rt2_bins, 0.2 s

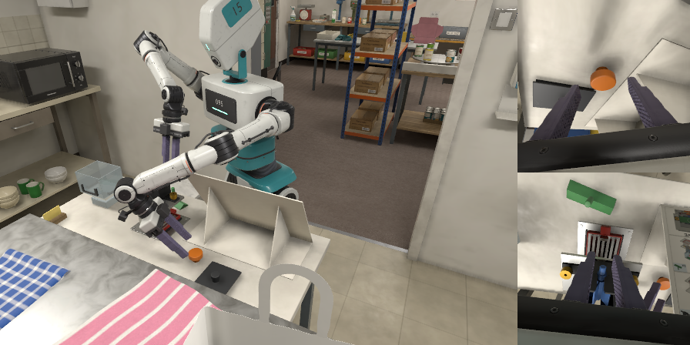R 387 5 209, 22 8 -97, -37 93 -1, 28. L 498 273 65, -46 35 -82, -61 -80 0, 75. Base. Camera 889 1083 810, -57 -66 -48, -76 66 0

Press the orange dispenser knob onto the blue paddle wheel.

0 128 128 128 128 128 128 200 128 128 128 128 128 128 105 128 128 128
